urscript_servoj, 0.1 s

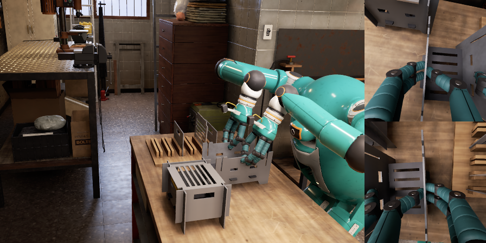R joints 124 32 -73 96 -96 90 -2, 487 79 106, 32 5 -95, 8 -100 -3, 0, tips 0 -7 144, 12 6 145, -12 6 146. L joints 90 73 -43 134 -108 99 -7, 479 194 103, 50 1 -87, 10 -99 4, 0, tips 0 8 144, 12 -6 146, -12 -6 146. Torso joints 406. Base. Camera 952 1127 571, -25 -91 -32, -97 26 3
servoj([2.1689, 0.5566, -1.2751, 1.6839, -1.6693, 1.5722, -0.0381]) # right
rq_move(255) # right
set_thumb([0.000, -0.007, 0.144]) # right
set_index([0.012, 0.006, 0.145]) # right
set_middle([-0.012, 0.006, 0.146]) # right
servoj([1.5673, 1.2688, -0.7439, 2.3337, -1.8802, 1.7249, -0.1142]) # left
rq_move(255) # left
set_thumb([0.000, 0.008, 0.144]) # left
set_index([0.012, -0.006, 0.146]) # left
set_middle([-0.012, -0.006, 0.146]) # left
set_torso([0.406])
set_base([0.000, 0.000, 0.0000])

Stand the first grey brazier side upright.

servoj([2.1617, 0.5722, -1.2653, 1.7004, -1.6681, 1.5616, -0.0392]) # right
set_thumb([0.000, 0.020, 0.127]) # right
set_index([0.012, -0.015, 0.133]) # right
set_middle([-0.012, -0.018, 0.133]) # right
servoj([1.6143, 1.2163, -0.7851, 2.3170, -1.8929, 1.7931, -0.1062]) # left
set_thumb([0.000, -0.020, 0.126]) # left
set_index([0.012, 0.017, 0.133]) # left
set_middle([-0.012, 0.019, 0.131]) # left
